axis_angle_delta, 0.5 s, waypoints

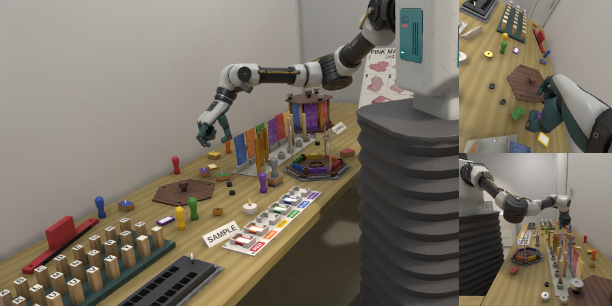R 457 -441 115, -3 6 -100, 93 36 0, 23, tips 17 21 106, 17 73 107, 6 43 74, -10 40 66, -21 39 60. Base. Camera 625 921 546, -14 -94 -32, -98 18 -10

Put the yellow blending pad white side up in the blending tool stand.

position: 0.9 -11.0 -4.7; rotation: 0.43 0.10 -0.90 9.0; gripper: 2.2; thumb: 0.0 0.1 0.0; index: 0.0 0.0 0.0; middle: 0.0 0.0 0.0; ring: 0.0 0.0 0.0; little: 0.0 0.0 0.0
base: 0.0 0.0 0.0
